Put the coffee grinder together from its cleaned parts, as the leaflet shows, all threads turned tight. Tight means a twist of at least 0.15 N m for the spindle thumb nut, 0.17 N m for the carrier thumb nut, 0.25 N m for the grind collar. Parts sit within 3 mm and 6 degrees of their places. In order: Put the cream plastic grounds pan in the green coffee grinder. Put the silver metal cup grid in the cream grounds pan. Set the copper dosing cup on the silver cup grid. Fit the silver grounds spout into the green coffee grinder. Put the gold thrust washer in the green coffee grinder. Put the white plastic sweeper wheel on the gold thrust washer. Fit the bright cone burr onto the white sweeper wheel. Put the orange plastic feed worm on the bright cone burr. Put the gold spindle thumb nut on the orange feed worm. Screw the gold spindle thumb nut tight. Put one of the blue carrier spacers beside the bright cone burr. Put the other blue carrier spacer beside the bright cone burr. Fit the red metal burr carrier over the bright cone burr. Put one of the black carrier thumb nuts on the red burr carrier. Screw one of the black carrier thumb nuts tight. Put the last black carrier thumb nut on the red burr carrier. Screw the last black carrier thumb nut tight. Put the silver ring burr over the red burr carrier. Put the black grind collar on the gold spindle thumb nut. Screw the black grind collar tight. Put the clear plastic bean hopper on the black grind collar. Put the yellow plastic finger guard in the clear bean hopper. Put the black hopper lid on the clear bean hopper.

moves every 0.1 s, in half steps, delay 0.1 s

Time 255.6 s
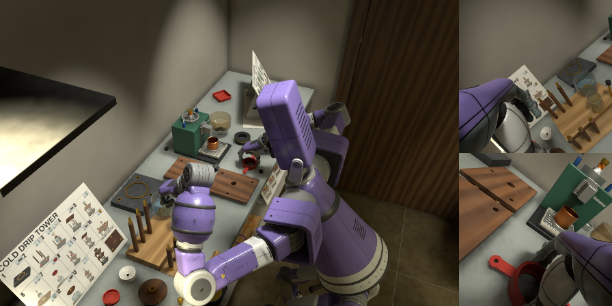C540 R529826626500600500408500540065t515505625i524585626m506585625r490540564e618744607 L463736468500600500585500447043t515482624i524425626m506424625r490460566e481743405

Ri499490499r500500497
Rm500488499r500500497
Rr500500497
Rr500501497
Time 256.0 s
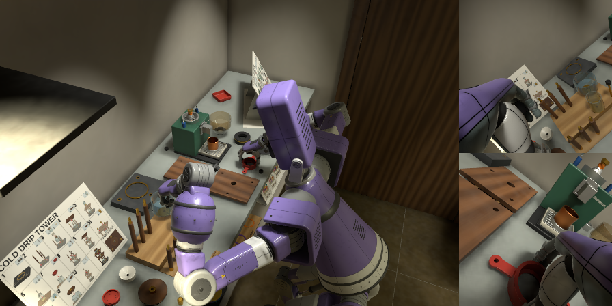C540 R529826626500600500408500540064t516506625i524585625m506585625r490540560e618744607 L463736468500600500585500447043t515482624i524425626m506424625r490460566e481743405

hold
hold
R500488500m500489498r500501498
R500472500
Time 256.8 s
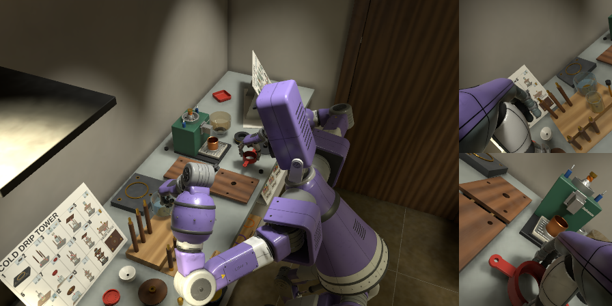C540 R529811627499600500408499540064t516506625i524584625m506585625r489543556e623745604 L463736468500600500585500447043t515482624i524425626m506424625r490460566e481743405

R481406514
R468410521
R454412530
R450418532
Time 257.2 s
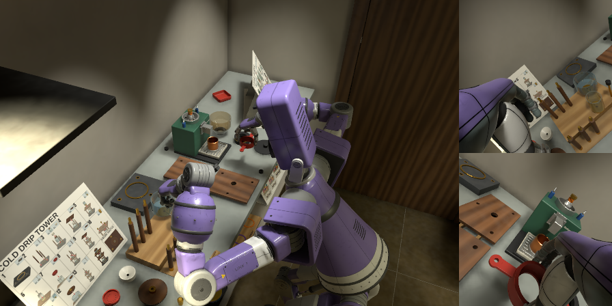C540 R522791631500600500408500540064t515506624i524584625m506585625r489543556e618742607 L463736468500600500585500447043t515482624i524425626m506424625r490460566e481743404

R449420534500502500500
R449422534
R449422532
R447418535
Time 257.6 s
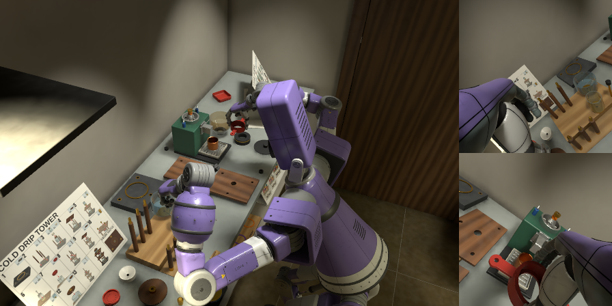C540 R511774639500600500409500540064t515506624i524584625m506585625r489543556e605738611 L463736468500600500585500447043t515482624i524425626m506424625r490460566e481743404

R449422534e431464510
R452426530e436458505
R462442523502502500500e448468502
R473458518
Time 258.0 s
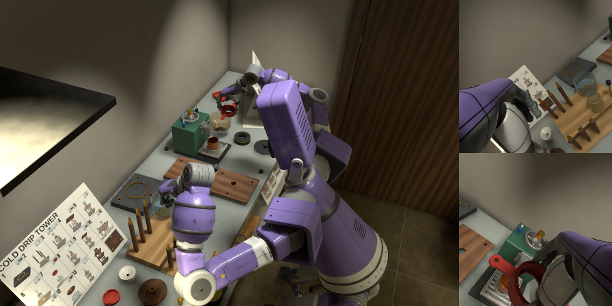C540 R501758645500600500409500541064t515506624i524584625m506585625r489543556e591730613 L463736468500600500585500447043t515482624i524425626m506424625r490460566e481743404

R483474511
hold
hold
hold
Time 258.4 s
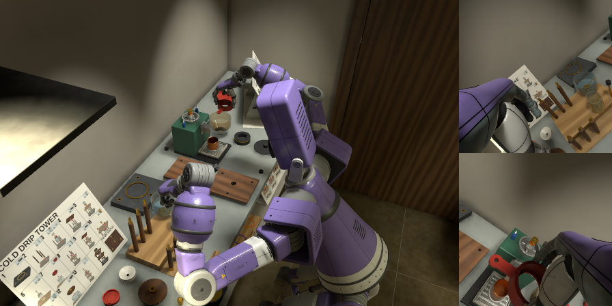C540 R499755647500600500409500541064t515506624i524584625m506585625r489543556e588729613 L463736468500600500585500447043t515482624i524425626m506424625r490460566e482743404

B505500500
B516500501
B530500501
B543500501
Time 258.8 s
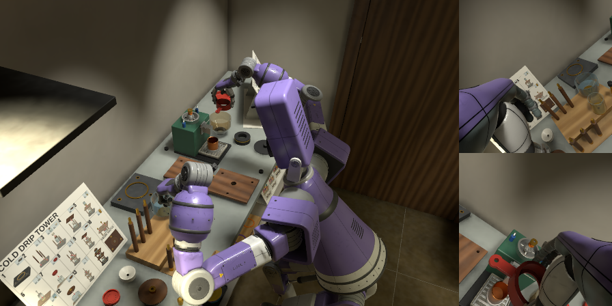C540 R493755649499600501409499541064t515506624i524584625m506585625r489543556e582729616 L458736470499600501585501447043t515482624i524425626m506424625r490460566e476743407

B553501502
B558501502
B558500502
R500498500 B553500502
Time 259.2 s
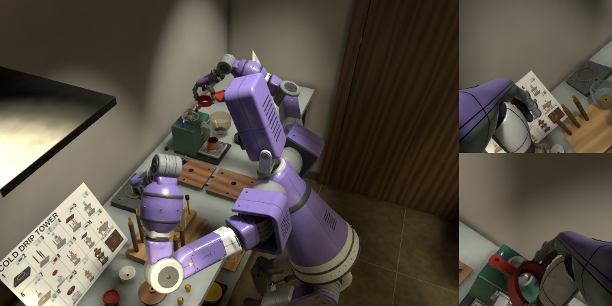C540 R469755658500600500409500540064t515506624i524584625m506585625r489543556e559729625 L434736479500600500585500448043t515482624i524425626m506424625r490460566e454743416

B546500502
B533501501
B518501500
hold
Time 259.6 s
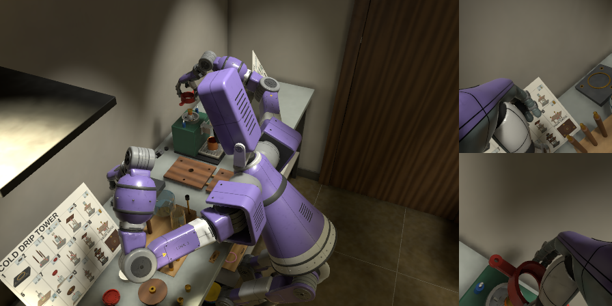C540 R453756664500600500408500540064t515506624i524584625m506585625r489543556e544729631 L419737485500600500585500448043t515482624i524425626m506424625r490460566e440743421

hold
hold
hold
hold
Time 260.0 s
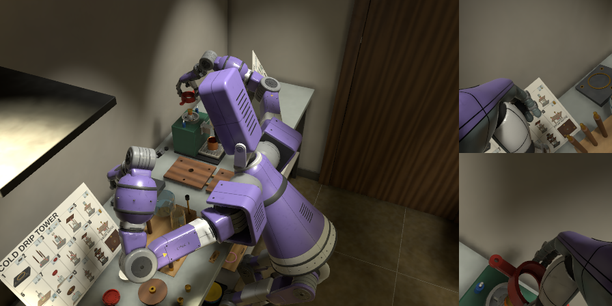C540 R455755663500600500408500540064t515506624i524584625m506585625r489543556e544729631 L421736485500600500585500448043t515482624i524425626m506424625r490460566e440743421

hold
hold
R504524500
R506552500
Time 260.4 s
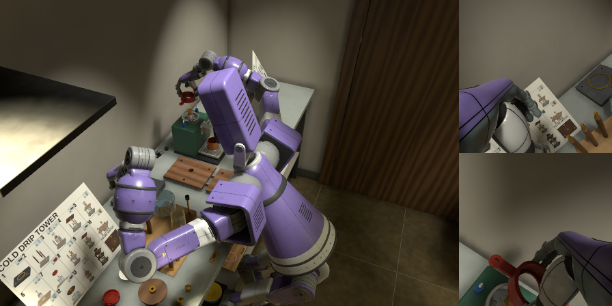C540 R455757663500600500408500540064t515506624i524584625m506585625r489543556e545730631 L421736484500600500585500448043t515482624i524425626m506424625r490460566e440743421

R508566499500498500500
R506566500
R504560500
R502546500
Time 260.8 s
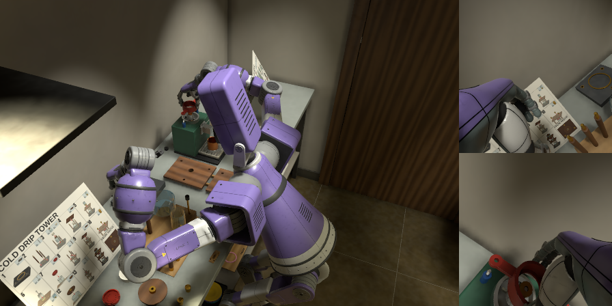C540 R456772663500600501408500539064t515506624i524584625m506585625r489543556e548734631 L421736485500600500585500448043t515482624i524425626m506424625r490460566e440743421

R500524500
R500506500
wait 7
R500502500
R500508500500502500500
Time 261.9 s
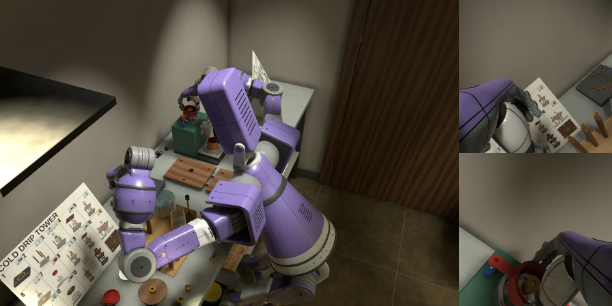C540 R456774663500600500408500539064t515506624i524584625m506585625r489543556e549735631 L421736485500600500585500448043t515482624i524425626m506424625r490460566e440743421

R500512500
R500512500
hold
R500502500
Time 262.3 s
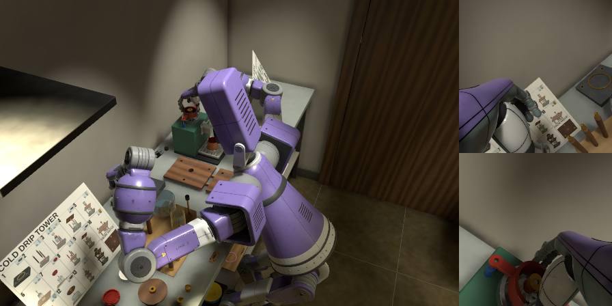C540 R456777663500600500408500540064t515506624i524584625m506585625r489543556e549736631 L421736485500600500585500448043t515482624i524425626m506424625r490460566e440743421

hold
hold
R500506500
R500512500
R502512500
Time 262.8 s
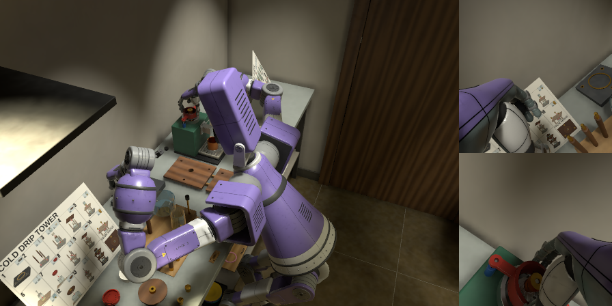C540 R456778663500600500408500540064t515506624i524584625m506585625r489543556e549736631 L421736485500600500585500448043t515482624i524425626m506424625r490460566e440743421

R500508500
R500504500
hold
hold
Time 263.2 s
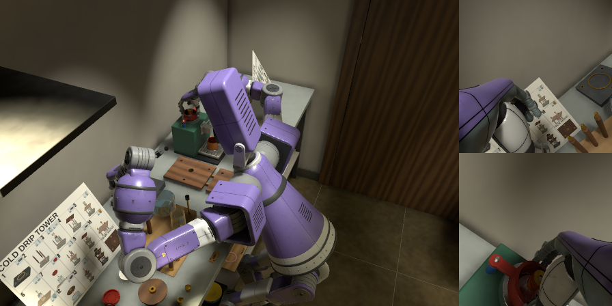C540 R456780663500600500408500540064t515506624i524584625m506585625r489543556e550736631 L421736485500600500585500448043t515482624i524425626m506424625r490460566e440743421

R500502500
R500504500t500515500i499493500m500491499
R500504500t500505500i500498500m500497500
Rt500499500i500501500m500501500
Rt500499500i500502500m500502500
Rt500499500i500502500m500502500
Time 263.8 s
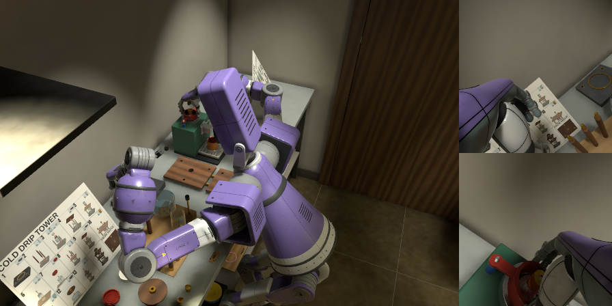C540 R456780663500600500408500540067t515503624i524586625m506586625r489543556e550737631 L421736485500600500585500448043t515482624i524425626m506424625r490460566e440743421

Rt500498500i500503500m500502500
Rt500496500i500505500m500505500r500499502
Rt500497500i500505500m500505500r500499505
Rt499500500r501497506
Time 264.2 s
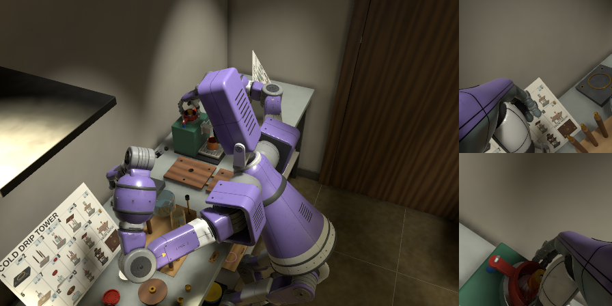C540 R456780663500600500408500540076t515500624i524591625m506591625r489542559e550737631 L421736485500600500585500448043t515482624i524425626m506424625r490460566e440743421

Rt500501500r501498506
R500498500t500502500r501499505
R500480500t500501500r500500504
R500460500
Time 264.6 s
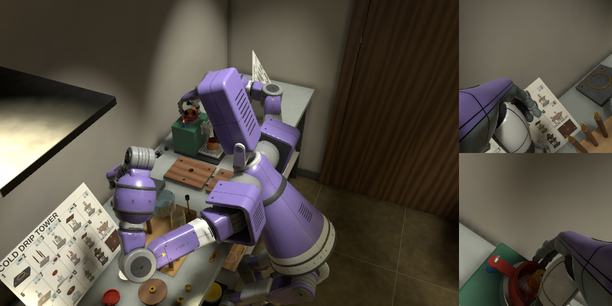C540 R456779663500600500408500540075t515501624i524592625m506592625r490540564e549736631 L421736485500600500585500448043t515482624i524425626m506424625r490460566e440743421

R500448500
R500444500e494478497
R500450500e494480499
R500464498
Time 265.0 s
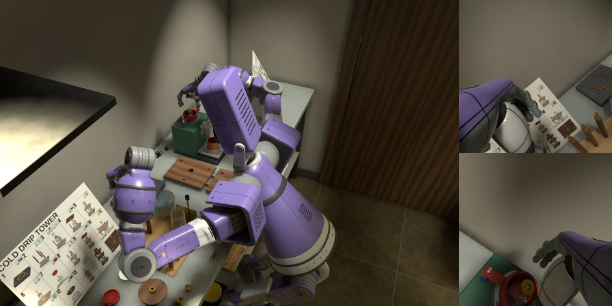C540 R456767663500600500408499540075t515501624i524592625m506592625r490540566e548733631 L421736485500600500585500448043t515482624i524425626m506424625r490460566e440743421

R500482500
hold
hold
hold
R483502483502508500500t500506500i500494500m500494500
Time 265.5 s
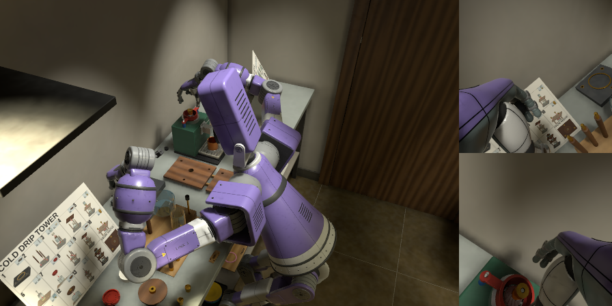C540 R456765663500600500408500540075t515501624i524592625m506592625r490540566e548732631 L421736485500600500585500448043t515482624i524425626m506424625r490460566e440743421

R463504465504518500500t500512500i500489500m500489500
R448508450506528498500t500512500i500488500m500488500
R437510443506532498500t500511500i500488500m500488500
R437512445506534500500t500510500i500489500m500489500
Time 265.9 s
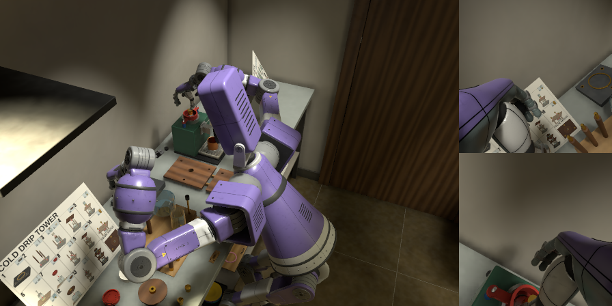C540 R448766655501600503416499554053t515512624i524581625m506581625r490540566e539730631 L421736485500600500585500448043t515482624i524425626m506424625r490460566e440743421

R442518453508534497500t500509500i500495500m500495500
R447528466508534497500t500502500i500496500m500496500
R452538478506534498500t500503500e428490484
R459548491506534496500i500497500m500497500
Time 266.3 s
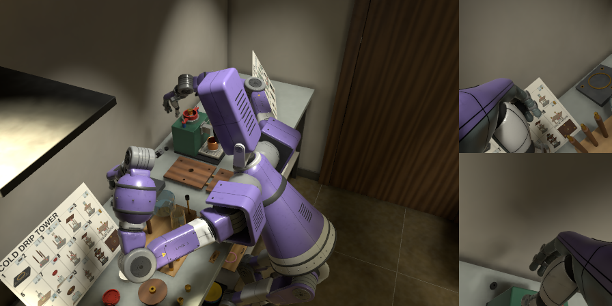C540 R435771647504600508432497573037t515520624i524573625m506573625r490540566e524728628 L421736485500600500585500448043t515482624i524425626m506424625r490460566e440743421

R466554503506532496500t500509498i500495499m500495498r500500498
R471566514506532496500t500502500i500499500m500499500r500500501
R474572524508534495500t500499500i500501500m500501500r500500501
R478576530506534496500
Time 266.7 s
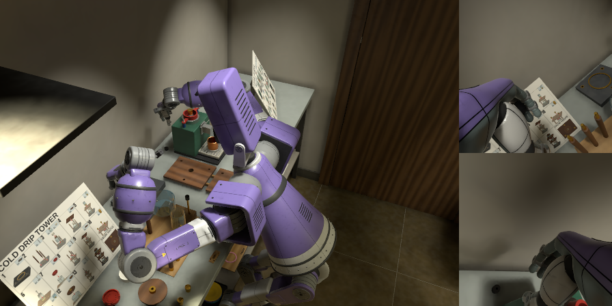C540 R428784648511599510453496588029t515525624i524569625m506569625r490540565e509732624 L421736485500600500585500448043t515482624i524425626m506424625r490460566e440743421

R481580532506532496500
R482588530506530496500e431542462
R484592525504524496500
R489592517502514498500
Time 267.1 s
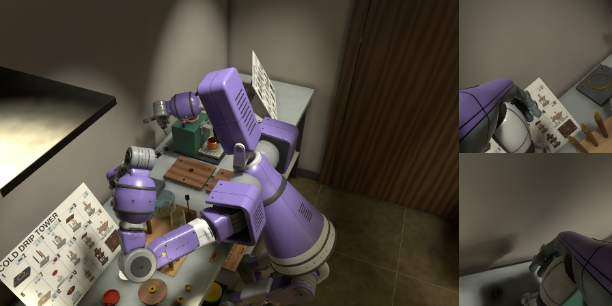C540 R424802655517598510475494597034t515522624i524571625m506571625r490540566e495742616 L421736485500600500585500448043t515482624i524425626m506424625r490460566e440743421

R497586506502506500500
R500564502
R500546500
R500524500
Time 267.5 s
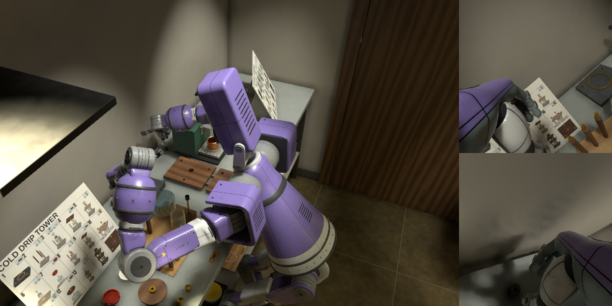C540 R424818656518598510479494598034t515522624i524571625m506571625r490540566e491751612 L421736485500600500585500448043t515482624i524425626m506424625r490460566e440743421

hold
hold
hold
R498516500
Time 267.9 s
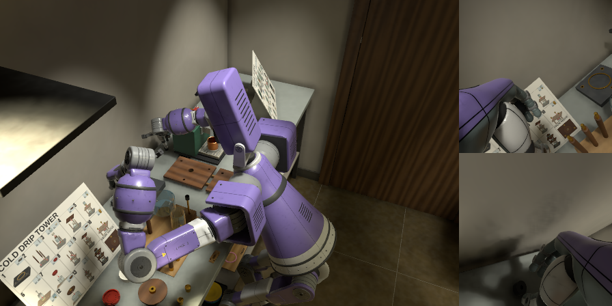C540 R424821656518598510479494598034t515522624i524571625m506571625r490540566e491751612 L421736485500600500585500448043t515482624i524425626m506424625r490460566e440743421

R498532500t500502500i500498500m500497500
R500538498t500504500i500495500m500495500
R500530500t500504500
R500518500t500504500i500495500m500495500
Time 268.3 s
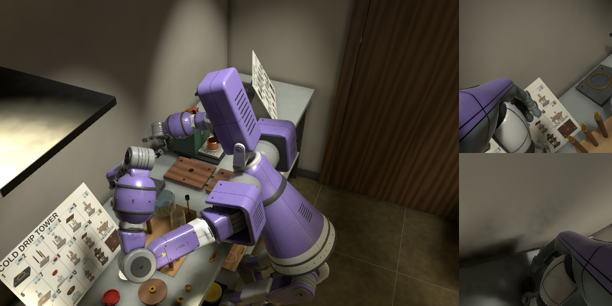C540 R423828656518598510479494598026t515526624i524567625m506567625r490540566e489756609 L421736485500600500585500448043t515482624i524425626m506424625r490460566e440743421

R500506500t500504500i500495500m500495500
Ri500495500m500495500
Rt500504500i500495500m500495500
Rt500504500i500495500m500495500
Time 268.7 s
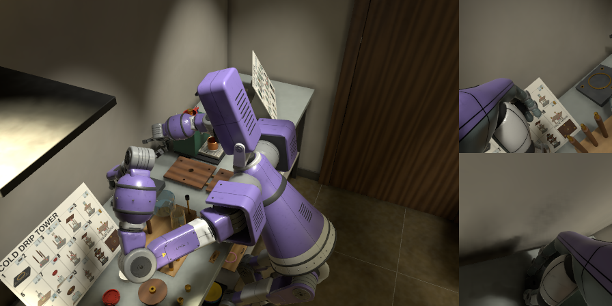C540 R423828656518598510479494598018t515528624i524562625m506562625r490540566e489756609 L421736485500600500585500448043t515482624i524425626m506424625r490460566e440743421

Rt500499500i500495500m500495500
Rt500504499i500498499m500498499
Rt501513496i499496498m500496497r500500497
Rt502521493i498494497m500494496
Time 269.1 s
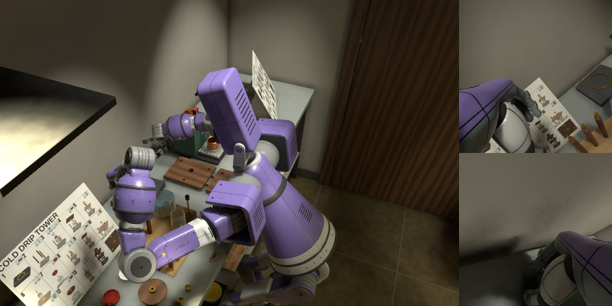C540 R423828656518598510479494598015t515530624i524560625m506560625r490540565e489756609 L421736485500600500585500448043t515482624i524425626m506424625r490460566e440743421

Rt502521493i498492497m500493496r500500497
R500498500t502519494i498490497m500491496r500500497
R500482500r500500497
R500462500e507470513
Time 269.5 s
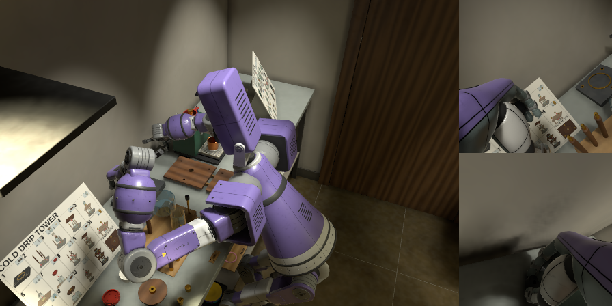C540 R424826656518598510479494598014t515531624i523560625m507560625r490540561e490755609 L421736485500600500585500448043t515482624i524425626m506424625r490460566e440743421

R500438500r500500497e512456519
R500418500e514450521
R500408500500494498500e520448522
R500400500500488498500r500501498e524442524
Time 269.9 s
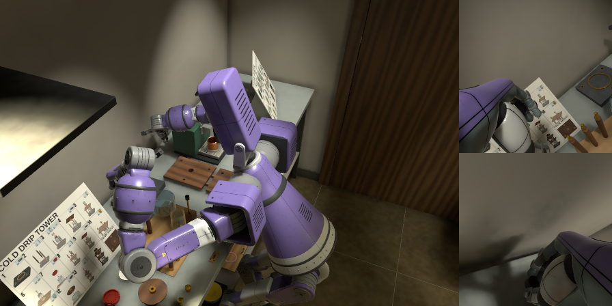C540 R423810656518598511477493597014t515531624i523560625m507560625r490540559e493745614 L421736485500600500585500448043t515482624i524425626m506424625r490460566e440743421

R500406500498480498500
R502412500498472500500
R502422500498468500500t503518494r500501499
R504432498498466500500
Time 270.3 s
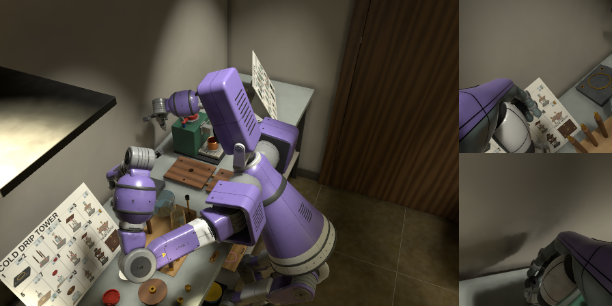C540 R424791656516598513459494591014t515531624i523560625m507560625r490541557e501735620 L421736485500600500585500448043t515482624i524425626m506424625r490460566e440743421

R512436495498464498500
R519444492498466498500r500501499
R529450492500466500500
R539456489500464500500e568478524
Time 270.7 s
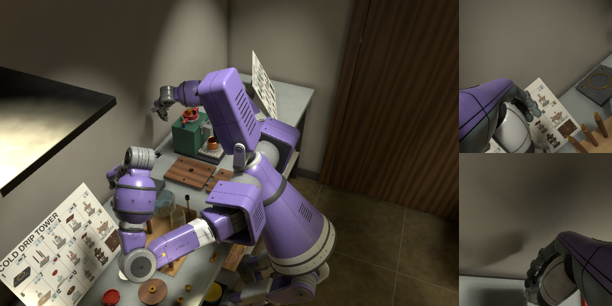C540 R429777654512598518434494575014t515531624i523560625m507560625r490543556e513730625 L421736485500600500585500448043t515482624i524425626m506424625r490460566e440743421

R547464486498466500500
R553468484498466498500
R559472481498466498500
R563476481498464498500
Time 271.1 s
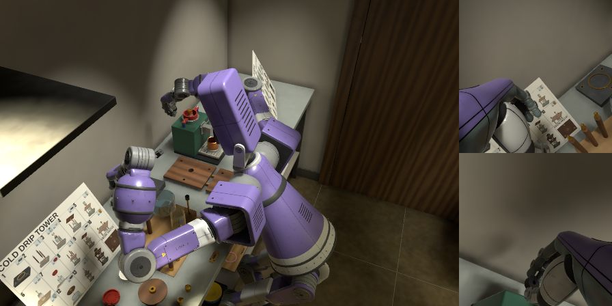C540 R439771651508598519418495557014t515531624i523560625m507560625r490543556e531728630 L421736485500600500585500448043t515482624i524425626m506424625r490460566e440743421

R561488481498466498500
R553500484498472498500
R533518489498482498500
R512532497
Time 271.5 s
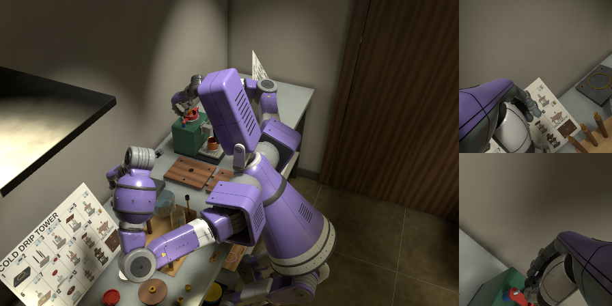C540 R449771648504598520408496539014t515531624i523560625m507560625r490543556e544732631 L421736485500600500585500448043t515482624i524425626m506424625r490460566e440743421

R502526500
hold
hold
hold
R498506500
